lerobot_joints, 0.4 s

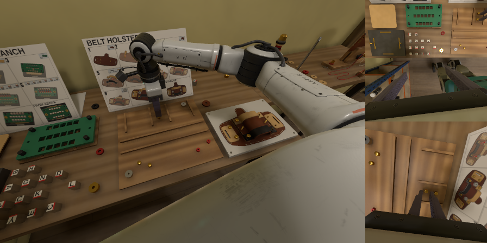R joints 81 21 -82 76 -99 93 -28, 535 -103 45, 0 0 -100, 99 -14 0, 23. L joints 142 68 -100 117 127 -114 56, 300 309 314, 0 0 -100, 0 -100 0, 128. Torso joints 368. Base. Head -25 52. Camera 138 -32 472, 56 -26 -79, -43 -90 0
{"right_j1.pos": 81.2, "right_j2.pos": 21.1, "right_j3.pos": -81.9, "right_j4.pos": 76.0, "right_j5.pos": -99.2, "right_j6.pos": 92.8, "right_j7.pos": -28.1, "right_grip.pos": 18, "left_j1.pos": 142.4, "left_j2.pos": 68.1, "left_j3.pos": -100.2, "left_j4.pos": 117.2, "left_j5.pos": 126.7, "left_j6.pos": -114.3, "left_j7.pos": 55.6, "left_grip.pos": 100, "t1.pos": 367.9, "forward.pos": 0.0, "left.pos": 0.0, "turn_left.pos": 0.0, "pan.pos": -25.4, "tilt.pos": 51.9}

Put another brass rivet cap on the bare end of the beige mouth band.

{"right_j1.pos": 79.6, "right_j2.pos": 21.0, "right_j3.pos": -82.8, "right_j4.pos": 75.4, "right_j5.pos": -100.3, "right_j6.pos": 90.9, "right_j7.pos": -28.5, "right_grip.pos": 18, "left_j1.pos": 142.4, "left_j2.pos": 68.1, "left_j3.pos": -100.2, "left_j4.pos": 117.2, "left_j5.pos": 126.7, "left_j6.pos": -114.3, "left_j7.pos": 55.6, "left_grip.pos": 100, "t1.pos": 367.9, "forward.pos": 0.1, "left.pos": 0.0, "turn_left.pos": 0.0, "pan.pos": -25.2, "tilt.pos": 51.8}
